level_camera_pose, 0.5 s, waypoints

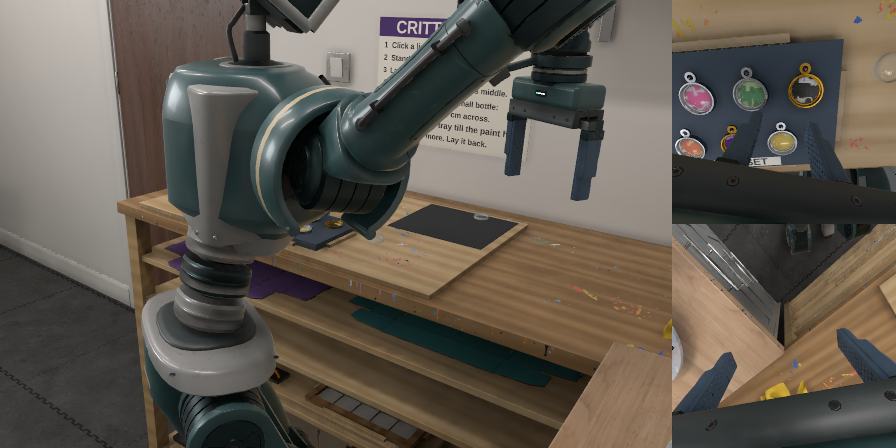R 269 198 743, 0 100 0, -42 0 91, 110. L -33 425 1303, -1 100 0, 58 1 -81, 47. Base. Camera 500, 1 34 94, 100 -2 0
R567550436500600500458500591110 L492606576499600500558501419047 B500500500

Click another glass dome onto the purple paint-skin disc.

L521609566500600500542500409047
